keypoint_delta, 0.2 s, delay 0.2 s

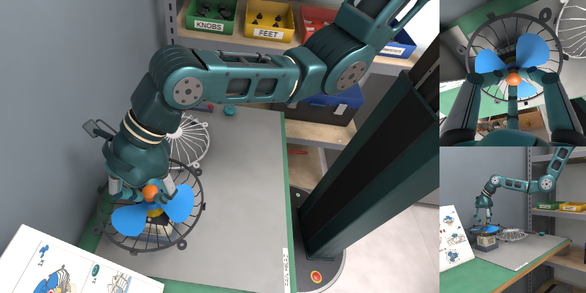R -102 423 229, -2 100 0, 84 2 54, 23, tips 0 -18 152, 17 10 152, -19 11 152. Base. Camera 578, 6 77 63, 100 -8 0

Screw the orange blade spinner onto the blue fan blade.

R498499500507502491505500508t500499500i501501500m499501500 B500500500
